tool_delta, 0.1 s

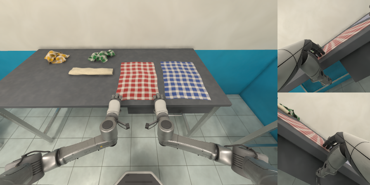R 112 604 435, 0 78 62, 0 -62 78, 83, tips 11 2 134, 25 102 135, 6 102 135, -11 100 131. L -127 603 432, 0 79 62, 0 62 -79, 83, tips 10 -1 134, 25 -100 135, 6 -101 135, -11 -99 131. Base. Head 0 48. Camera 1387, 0 74 67, 100 0 0

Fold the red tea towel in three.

R500497498497500500493t501503500i500495500m500495500r500496500 L500503498504500500493t500498499i500506500m500505500r500504500 B500500500 E499500
